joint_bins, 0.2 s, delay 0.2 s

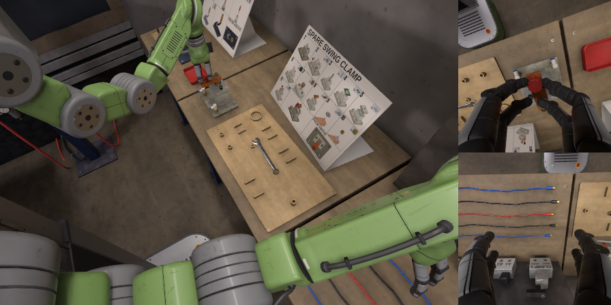R joints 14 10 69 35 115 153 11, 560 -319 270, 0 0 -100, 0 100 0, 126, tips 18 -74 147, 18 74 147, -18 74 147, -18 -74 147. L joints 32 18 31 60 127 139 -15, 505 466 151, 0 0 -100, 33 94 0, 19, tips 19 18 147, 18 -17 147, -18 -11 145, -18 12 145. Torso joints 810. Base. Camera 300 -316 817, 15 53 -83, 88 -46 -14

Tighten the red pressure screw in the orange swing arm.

128 127 129 128 128 128 128 255 128 128 128 128 128 128 128 128 128 128 128 128 129 115 147 121 131 126 38 10 129 129 128 128 127 129 128 126 128 128 129 129 128 128 128 128
